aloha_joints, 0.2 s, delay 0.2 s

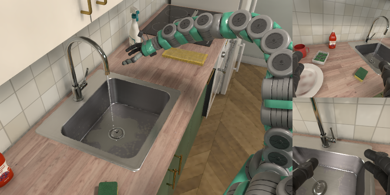R joints -9 7 21 22 14 9 24, 787 -188 1120, 73 45 -51, 53 -85 0, 80, tips 0 -49 145, 12 47 147, -12 48 147. L joints 95 -2 27 28 19 28 1, 221 507 1252, 94 -17 -29, -14 -99 9, 126, tips 0 75 145, 12 -74 147, -12 -74 147. Camera 30 541 1754, 51 -57 -64, -75 -66 0
[1.657, -0.040, 0.479, 0.490, 0.324, 0.495, 0.013, 1.00, 0.000, 0.075, 0.145, 0.012, -0.074, 0.147, -0.012, -0.074, 0.147, -0.151, 0.117, 0.373, 0.380, 0.238, 0.154, 0.412, 0.63, 0.000, -0.049, 0.145, 0.012, 0.047, 0.147, -0.012, 0.048, 0.147]

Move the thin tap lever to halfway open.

[1.657, -0.040, 0.479, 0.490, 0.324, 0.495, 0.013, 1.00, 0.000, 0.075, 0.145, 0.012, -0.074, 0.147, -0.012, -0.074, 0.147, -0.152, 0.117, 0.373, 0.381, 0.238, 0.153, 0.412, 0.63, 0.000, -0.049, 0.145, 0.012, 0.047, 0.147, -0.012, 0.048, 0.147]
